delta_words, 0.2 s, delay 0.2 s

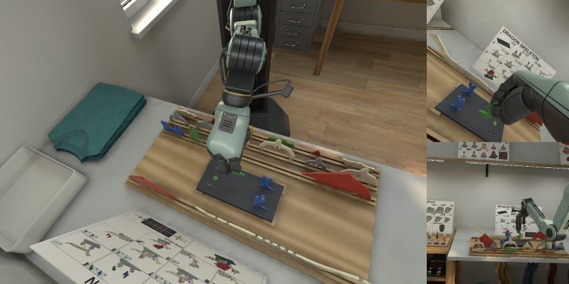R -15 507 254, -2 100 -4, -43 -4 -90, 0, tips 20 45 148, 31 65 150, 8 65 149, -13 51 68. Base. Camera 656, -12 84 53, 99 14 0

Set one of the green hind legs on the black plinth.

R left 72 down 18 near 16 tipaway 1 close 1t501511496i499493497m499494497r500500500 B500500500
